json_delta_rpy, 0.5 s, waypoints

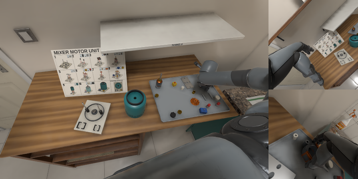R 454 -672 937, -1 -1 -100, 0 -100 1, 72, tips 16 2 124, 28 91 125, 6 91 124, -13 40 67. L 389 328 1487, 0 1 -100, -94 34 0, 96, tips 17 13 122, 29 -106 123, 6 -107 125, -18 -107 121. Base. Head -20 54. Camera 119 -25 1589, 56 -20 -80, -34 -94 0

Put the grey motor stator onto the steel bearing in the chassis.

{"right": {"rotation": {"roll": -0.1, "pitch": 0.0, "yaw": 0.0}, "grip": 0.66, "thumb": {"thumb_x": 0.8, "thumb_y": 2.6, "thumb_z": 0.0}, "index": {"index_x": 0.0, "index_y": -4.0, "index_z": 0.0}, "middle": {"middle_x": 0.0, "middle_y": -6.3, "middle_z": 0.0}, "ring": {"ring_x": 0.0, "ring_y": 0.0, "ring_z": 0.1}}, "left": {"position": {"x": 0.8, "y": 0.4, "z": 0.4}, "rotation": {"roll": 0.0, "pitch": -0.1, "yaw": 0.0}}, "base": {"forward": 0.1, "left": 0.0, "turn_left": 0.0}}
